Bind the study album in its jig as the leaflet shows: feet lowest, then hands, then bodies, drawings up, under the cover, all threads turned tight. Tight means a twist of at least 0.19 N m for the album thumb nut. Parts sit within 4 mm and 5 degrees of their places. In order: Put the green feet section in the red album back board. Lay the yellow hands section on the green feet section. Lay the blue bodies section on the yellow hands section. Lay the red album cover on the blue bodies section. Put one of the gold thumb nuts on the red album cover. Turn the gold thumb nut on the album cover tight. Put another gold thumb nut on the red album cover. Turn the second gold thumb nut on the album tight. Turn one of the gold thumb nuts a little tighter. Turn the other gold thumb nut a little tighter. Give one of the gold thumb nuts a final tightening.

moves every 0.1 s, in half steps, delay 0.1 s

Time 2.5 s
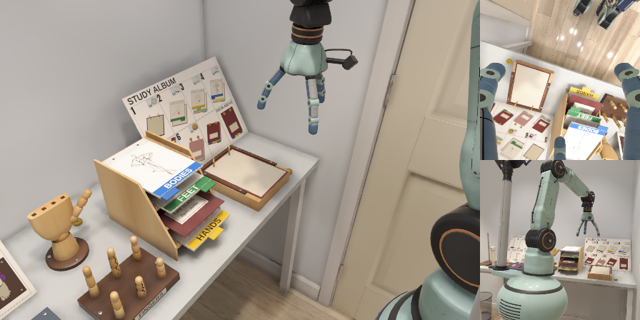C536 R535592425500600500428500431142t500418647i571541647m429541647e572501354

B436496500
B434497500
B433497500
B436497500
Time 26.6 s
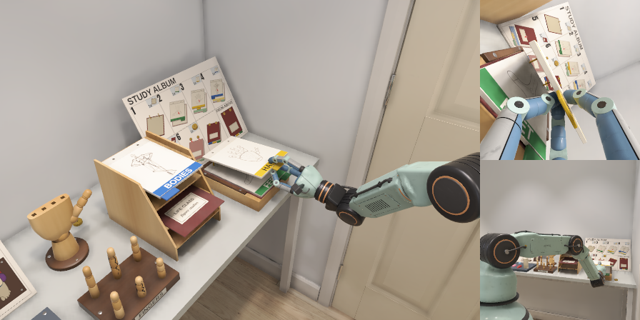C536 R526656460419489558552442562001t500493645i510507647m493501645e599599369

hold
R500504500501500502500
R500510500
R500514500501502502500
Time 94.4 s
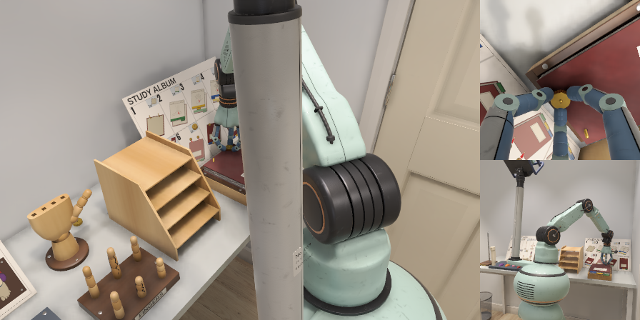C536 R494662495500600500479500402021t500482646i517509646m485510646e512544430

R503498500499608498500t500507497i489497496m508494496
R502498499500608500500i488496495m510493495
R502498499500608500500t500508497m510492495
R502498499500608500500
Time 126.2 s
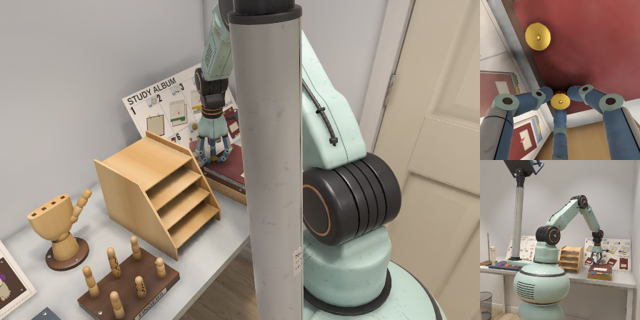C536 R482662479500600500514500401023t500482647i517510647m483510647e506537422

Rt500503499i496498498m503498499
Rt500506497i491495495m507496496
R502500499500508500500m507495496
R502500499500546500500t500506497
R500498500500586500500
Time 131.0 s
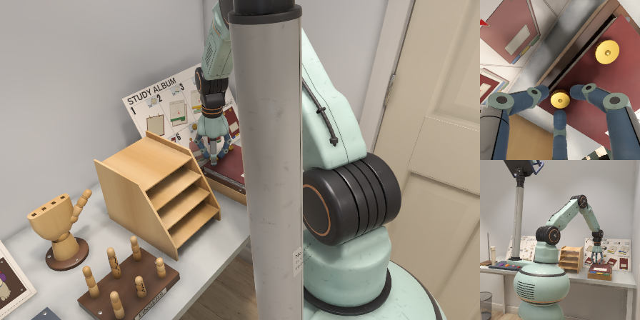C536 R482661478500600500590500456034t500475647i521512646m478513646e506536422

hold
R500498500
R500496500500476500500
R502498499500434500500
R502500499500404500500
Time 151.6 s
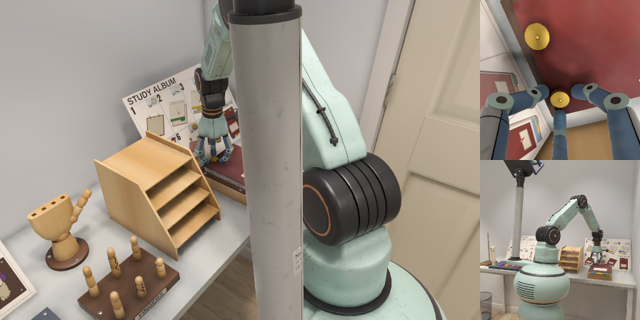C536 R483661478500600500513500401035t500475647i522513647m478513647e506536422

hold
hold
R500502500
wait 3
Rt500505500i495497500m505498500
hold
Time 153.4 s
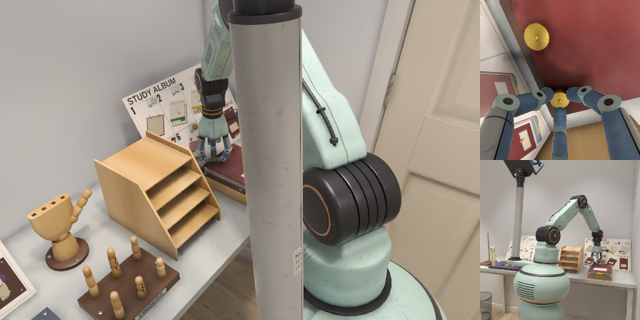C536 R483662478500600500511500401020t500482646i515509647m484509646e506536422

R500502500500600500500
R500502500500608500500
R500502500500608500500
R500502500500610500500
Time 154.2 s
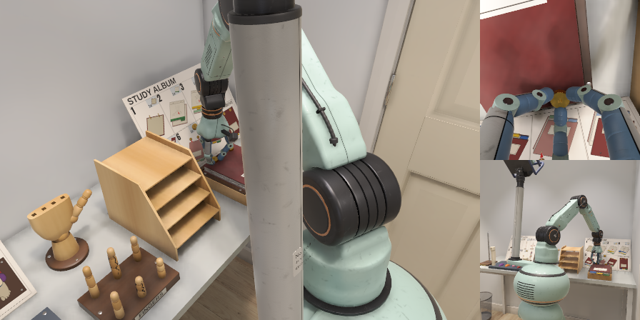C536 R483662478501600500401501488020t500482646i516508646m484510646e506536422

R499500498498608501500
R500500500500608500500
R500502500500608500500
R500502500500610500500
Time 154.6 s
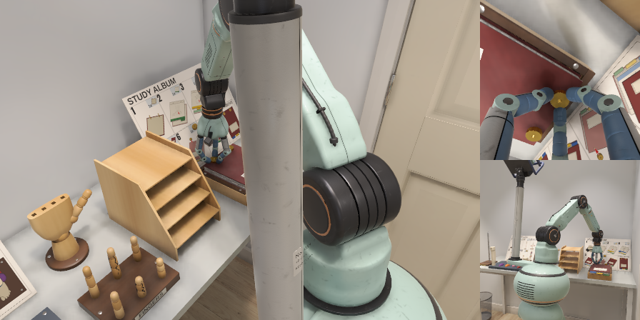C536 R483662478500600500423500564020t500482646i515509647m484509647e506536422

R500500500500610500500
R500500500498608501500
R500502500498608501500
R500502500500610500500
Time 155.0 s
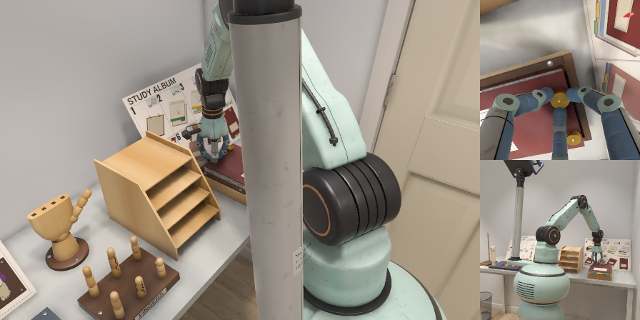C536 R483662478500600500495500600020t500482646i515509647m484509647e506536422

R498500501500610500500
R500500500500610500500
R500502500500608500500
R499500498500610500500
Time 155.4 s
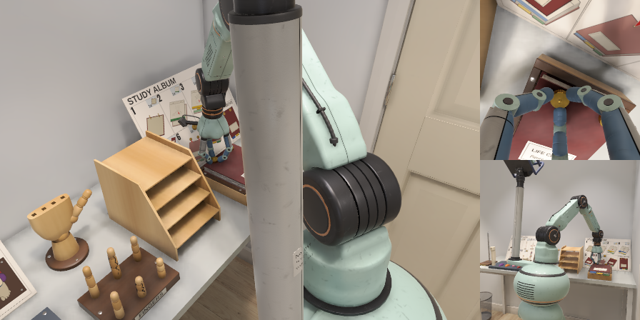C536 R483662478500600500571500571020t500482646i515509647m484509647e506536422

R499500498500608500500
R500502500500608500500
R500500500500608500500
R498500501500610500500
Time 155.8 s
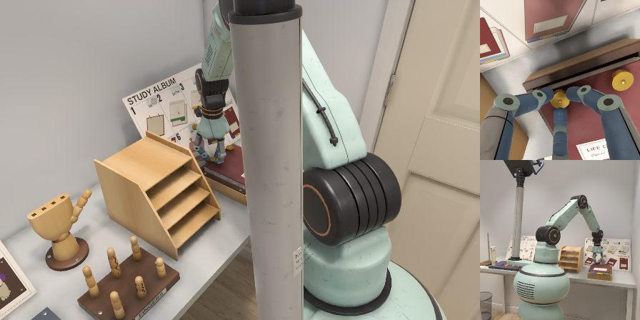C536 R483662478500600500600500496020t500482646i516509647m484510647e506536422

R498502501500584500500
R500500500500542500500i487496494m509491494
hold
hold
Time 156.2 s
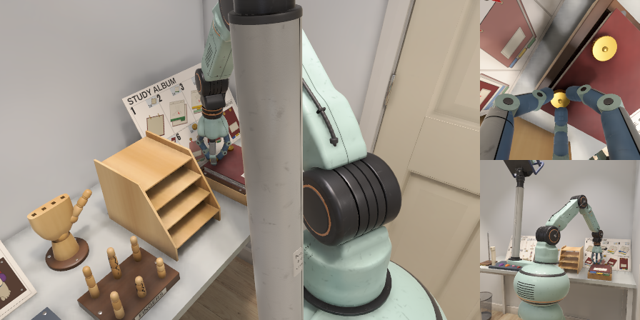C536 R483662478500600501586500450020t500482646i516508647m485510646e506536422

Rt500506498i490498496m506493496
R498498501t500502499i496499499m502497499
Rt500499500i501500500m499501500
R500496500500494500500t500497500i503501500m497501500
R500496500500454500500t500495500i504502500m496502500
R500498500500414500500t500494500i505504499m495502500
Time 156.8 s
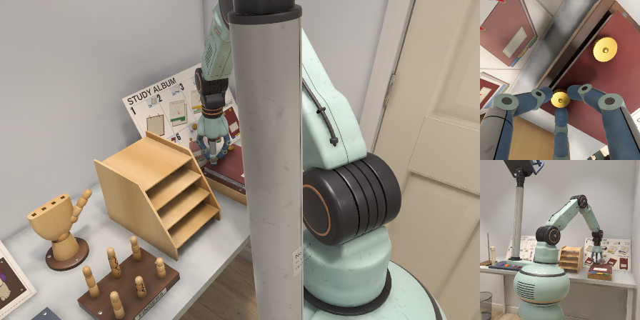C536 R483661478500600501590500456025t500480646i518509647m483512646e506536422

R500500500500396500500t500496500i503503499m496501500
R500500500500392500500
R500500500500390500500
R500500500500392500500
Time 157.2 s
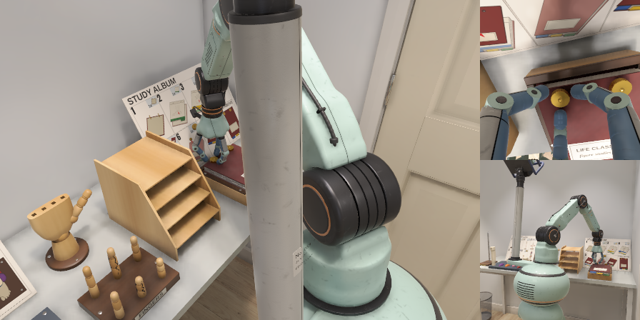C536 R482661478500600500595500532034t500475646i522512646m479513646e506536421

R500500500500392500500
R500500500500392500500
R500500500500392500500
R500500500500392500500
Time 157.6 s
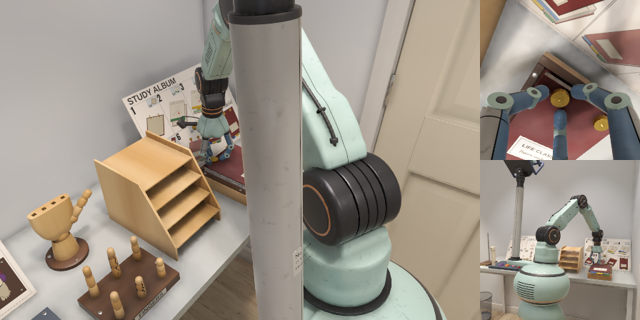C536 R482661478500600500541500591034t500475646i522512646m478513646e506536422

R500500500500392500500
R500500500500392500500
R500500500500392500500
R500500500500392500500
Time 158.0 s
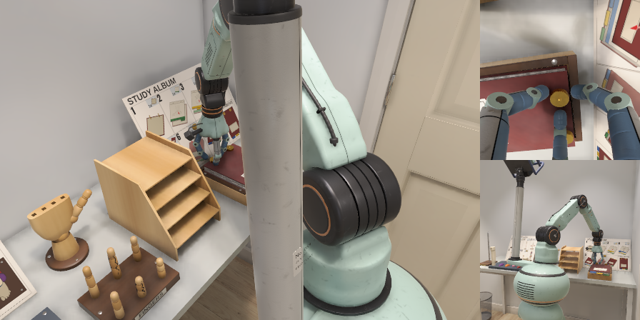C536 R482661478500600500461500592034t500475646i522512646m478513646e506536422

R500500500500392500500
R500500500500392500500
R500500500500390500500
R500502500500390500500
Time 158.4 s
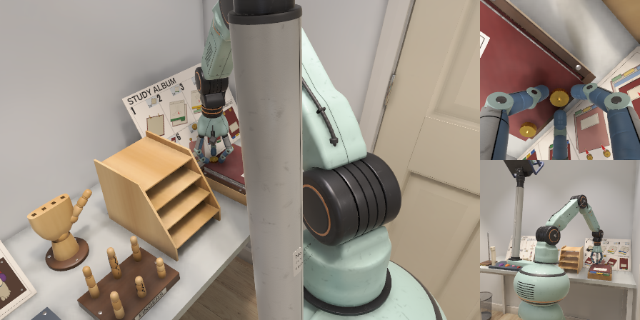C536 R483661478500600500406500534034t500475646i522512646m478513646e506536422

R500502500500392500500
R500504500502390499500
R500504500502392499500
R499504498500400500500
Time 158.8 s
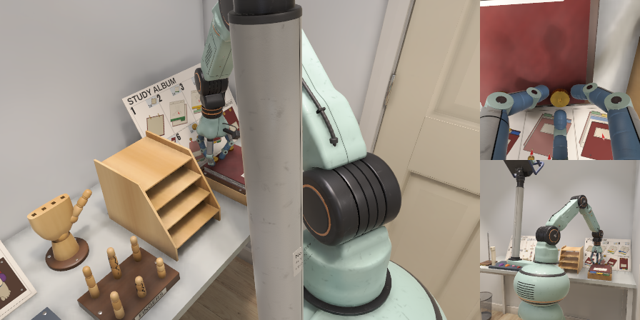C536 R483662478500600500411500454034t500475646i522512646m478513646e506536422

R500502500500438500500
R500500500500478500500
hold
hold
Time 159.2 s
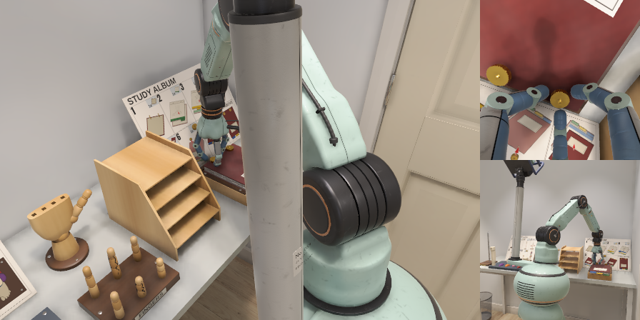C536 R482662478500600500435500424034t500475646i522512646m478513646e506537422

Rt500505500i496498500m504497500
hold
hold
Rt500505500i496498500m504498500
Rt500499500i496498500m504498500
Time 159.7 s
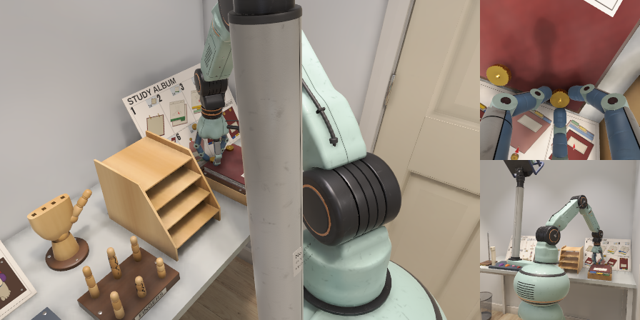C536 R482662478500600500435500424026t500479647i518510646m482510646e506537422

Rt500499500i496498500m504498500
Rt500504499i497498499m503498499
Rt500511496i489494494m511494494
Rt500517493i482490489m518490489
Rt500518491i480489487m520489487
R500500500500502500500t500512495i487492493m514493493
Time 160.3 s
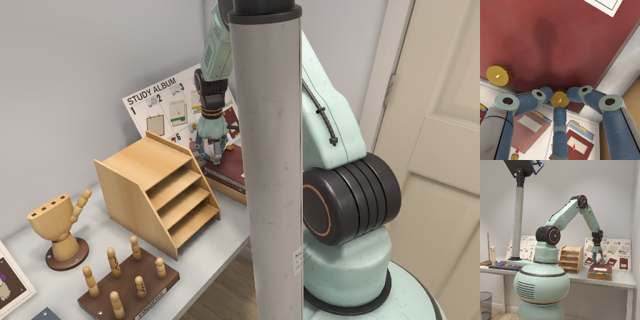C536 R482662478500600500435500424020t500481647i516510646m485509646e506537422

R500500500500516500500
R500500500500532500500
R500500500500540500500
R500500500500540500500
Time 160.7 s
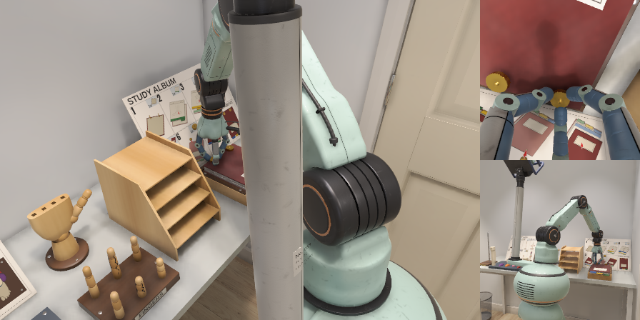C536 R482662478500600500423500436020t500482646i517508646m486510646e506537422

R500500500500540500500i485494493m512490493
R500500500500540500500t500512494i483495492m511489492
R500500500500540500500t500513494i481496491m512487491
R500500500500540500500t500515493i478495490m514485490
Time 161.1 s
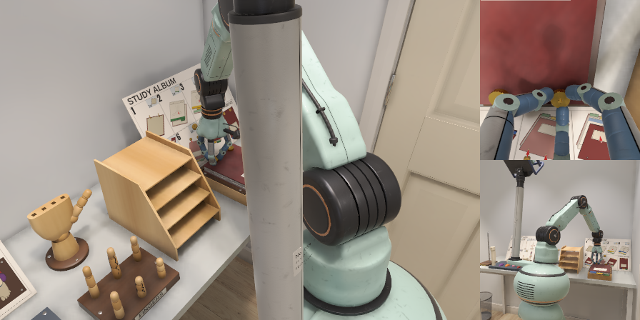C536 R483662478500600500408501462020t500482646i518506646m487511646e506537422

R500500500500540500500t500516492i477495488m515484489
R500500500500540500500
R500500500500540500500
R500498500500540500500
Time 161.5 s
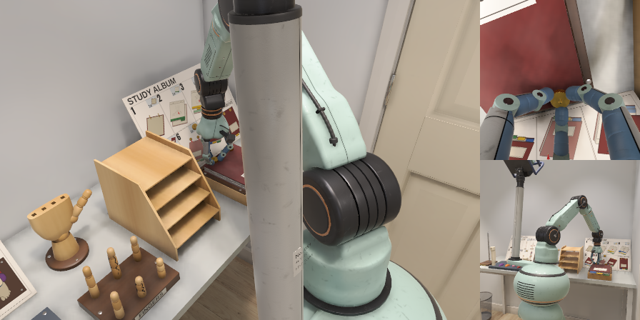C536 R483662478501600500400501491019t500482646i517507646m487510646e506537422

R500498500500542500500
R500500500498542501500i477496489m515484489
R500500500498540501500
R500498500500536500500
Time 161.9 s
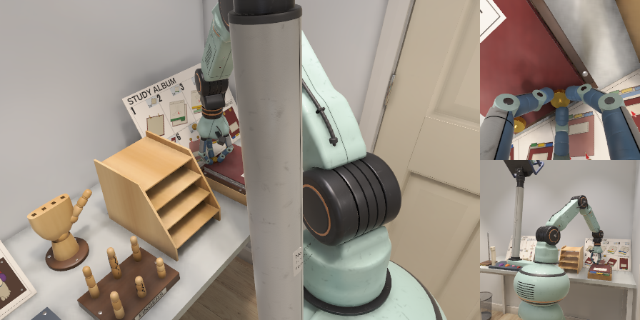C536 R483662478500600499402500522019t500482646i517507646m487511646e506537422

R500498500500522500500
R500500500500508500500
Ri477497489m514483489
hold
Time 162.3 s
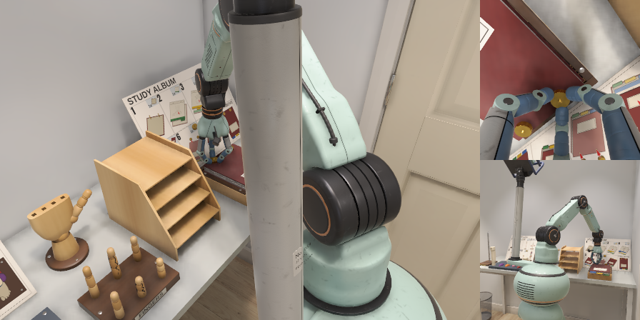C536 R483662478500600499406500535019t500482646i516508646m487511646e506537422

R500500500500504500500
R500500500500512500500
R500498500500522500500t501516492i476497488m513481489
R500498500500528500500
R500500500500526500500
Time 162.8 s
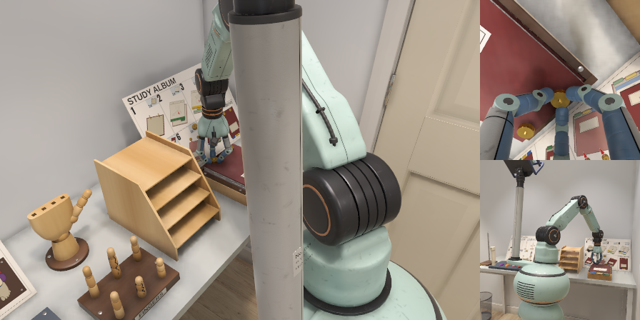C536 R483662478500600499409500542019t500482646i516508646m487511646e506537422

R500500500500518500500t501516492i476498489
hold
Rt501516492i476499489m512480489
hold
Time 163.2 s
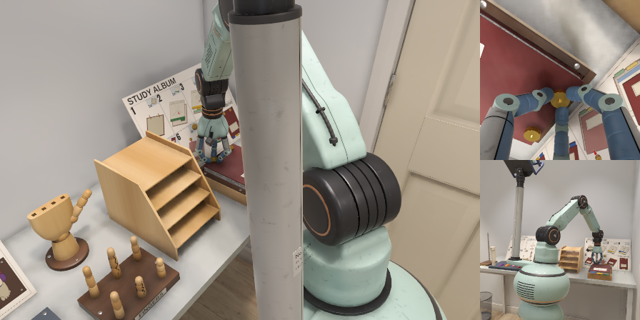C536 R483662478500600499415500553020t500482646i516508646m487511646e506537422

R500500500500504500500
R500500500500514500500
R500500500500526500500
R500500500500532500500t501516492i475499488
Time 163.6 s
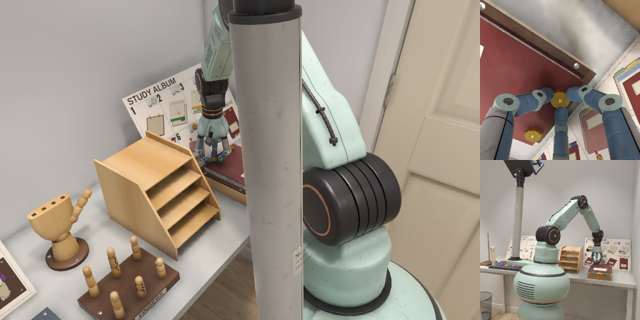C536 R483662478500600499417500556020t500482646i516509646m486510646e506537422

R500500500500532500500
R500500500500532500500
R500500500500532500500
R499500498500520500500t501517492i483490490
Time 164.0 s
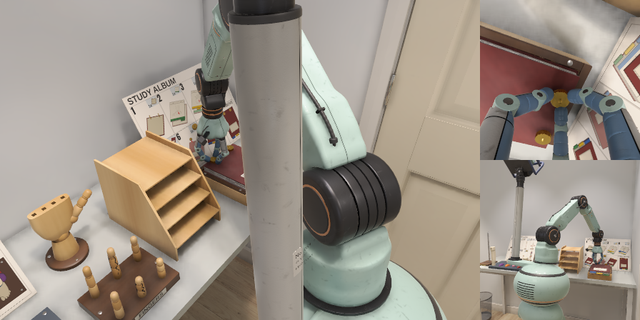C536 R483662478500600500432500573020t500482646i511515645m486509646e506537422

R497500497t501517491i501487499m512492493
Rt501516492i503487500m510502498
Rt500513494i502491500m513504497
Ri500494499m511502496
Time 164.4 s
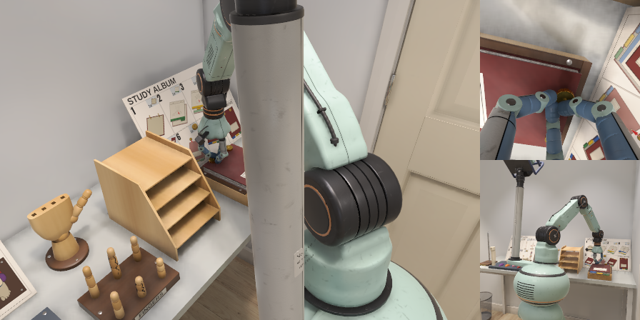C536 R484662478500600499439501579004t500487645i497506637m491494640e506537422

R494498502t500505496i507498502m505505499
Rt500492500i519508507m491513504
R493496504t500483501i528513509m481519506
R493494501t500482502i531514509m481519506
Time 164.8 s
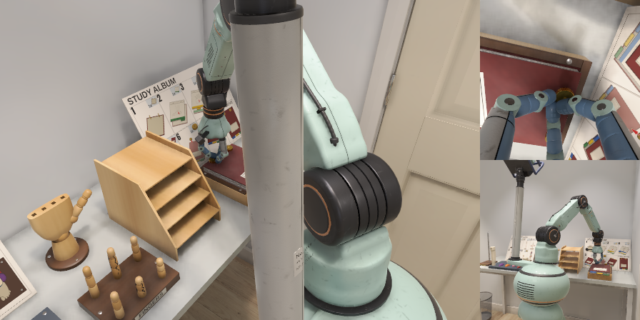C536 R484662478500600499439501579006t500484644i499504637m488498642e506536422

Ri536516510m487514504
Ri540518510m494507501
R486494499t500499500i544520509
Ri549521509
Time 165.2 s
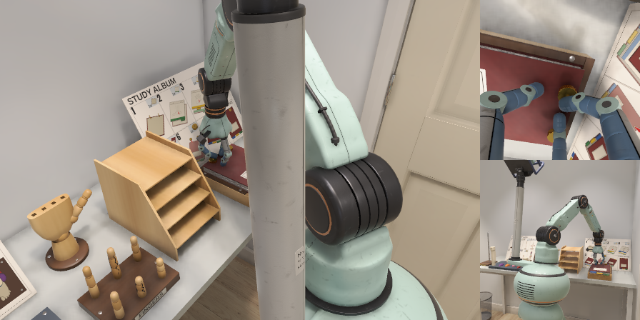C536 R485662479501600499439501579031t500468647i504506638m473515647e507536422

Ri553523508
Ri557525507
Rt500504500i537516511m504498500
R478490495t500504499i518507509m505498499
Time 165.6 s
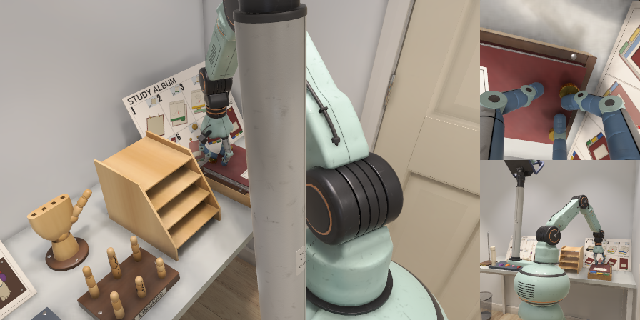C536 R486662479501600499439501579033t500468646i507506638m472516646e507536422

R478484495t500508498i509503506m511494497
R480478496t500501500i521509509m501499500
R493482495i516508506
R500482500i508505503m496502502
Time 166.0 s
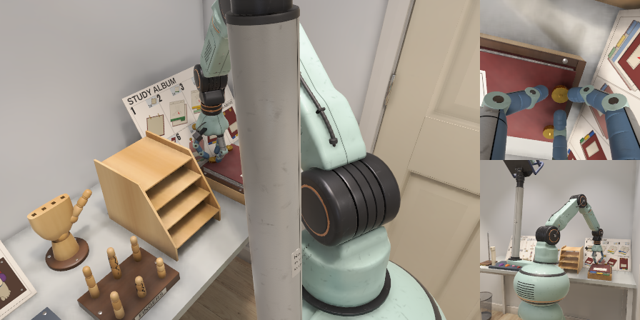C536 R482659478500600500439500579033t500474646i520511646m479512645e506535421

R501484502i502501500
R500490500
R500496500
hold
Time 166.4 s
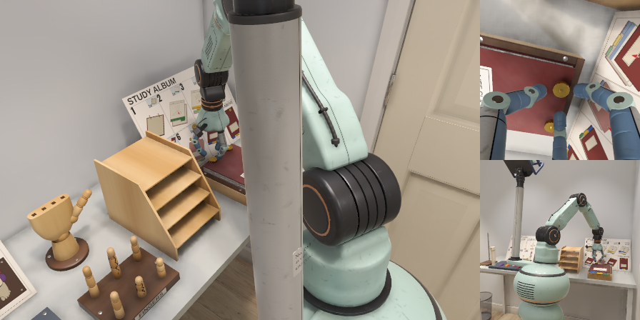C536 R483656478500600500439500579040t500472646i525514647m476514647e507533420

hold
R505500506500478500500i499500500m501500500
R510502515500454500500t500503499i495497498m506497498
R514502522500432500500t500499500i499500500m501500500
